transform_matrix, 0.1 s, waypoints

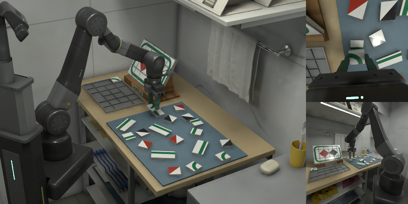R 468 -284 71, 0 0 -100, -55 -84 0, 47. Base. Camera -1330 -1089 1215, 79 36 -50, 42 -91 2
matrix: 0.837 -0.547 -0.002 0.468 -0.547 -0.837 -0.004 -0.284 0.000 0.005 -1.000 0.071; gripper: 0.047
base: 0.000 0.000 0.000

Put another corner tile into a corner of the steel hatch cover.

matrix: 0.865 -0.502 0.001 0.513 -0.502 -0.865 -0.003 -0.219 0.002 0.002 -1.000 0.065; gripper: 0.037
base: 0.000 -0.001 0.000
